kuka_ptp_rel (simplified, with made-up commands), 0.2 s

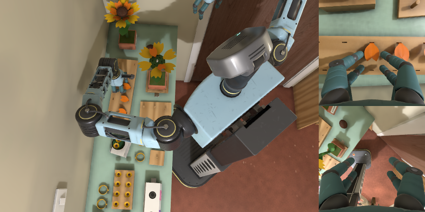R joints 127 64 -107 118 -69 97 -36, 398 -246 353, 1 0 -100, -1 -100 0, 74, tips 19 -45 131, 19 45 131, -19 45 131, -19 -45 131. L joints 78 44 -106 90 89 -66 0, 464 198 45, -10 -9 -99, -70 71 0, 36, tips 19 26 131, 19 -26 131, -19 -26 131, -19 26 131. Torso joints 757. Base. Camera -39 364 1284, 23 -19 -95, -63 -78 0

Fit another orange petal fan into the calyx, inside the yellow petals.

R: GRIP(74.8)
L: PTP_REL {A1 -0.08, A2 -0.03, A3 0.04, A4 -0.14, A5 0.00, A6 0.01, A7 -0.10}
L: GRIP(36.0)
